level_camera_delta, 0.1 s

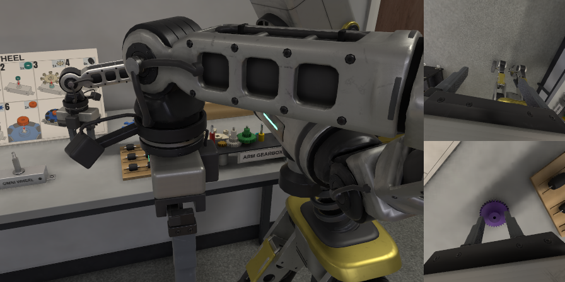R -391 506 948, 0 100 0, 99 0 -17, 44. L -41 285 315, 0 100 0, -21 0 98, 110. Base. Camera 542, 0 46 89, 100 0 0

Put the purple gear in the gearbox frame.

R500511500500500500500 B500500500
